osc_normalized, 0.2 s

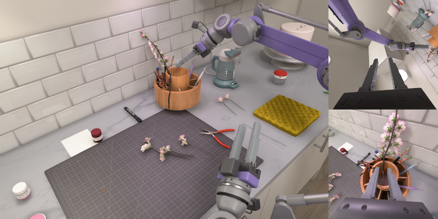R 570 -688 184, 74 -6 -67, -23 -96 -17, 24. L 376 -212 244, -29 -89 36, 66 -46 -59, 30. Camera 514 238 630, 12 -80 -59, -99 -11 -5

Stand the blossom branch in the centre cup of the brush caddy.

[-0.117, -0.004, 0.195, 0.000, 0.000, 0.000, 0.41, 0.000, 0.000, 0.000, 0.000, 0.000, 0.000, 0.25]
